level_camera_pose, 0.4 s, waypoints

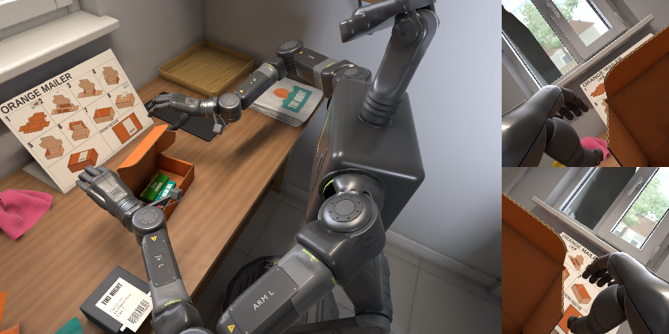R -213 673 804, -73 68 -1, -68 -73 -1, 62, tips 15 8 124, 21 86 125, 4 85 125, -12 86 122, -28 88 109. L -307 674 527, -57 68 46, 53 73 -43, 62, tips 15 -9 125, 21 -85 126, 4 -86 125, -13 -86 122, -28 -88 109. Base. Camera 856, 8 73 68, 99 -10 0
R447668451427568499432427499062t500500500i500500500m500500500r500500500l500500500 L423669382443568546553573457062t500500500i500500500m500500500r500500500l500500500 B500500500

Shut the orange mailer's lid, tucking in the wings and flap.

R447668444427568493432427493063 L427668388447568550550573453062m500501500
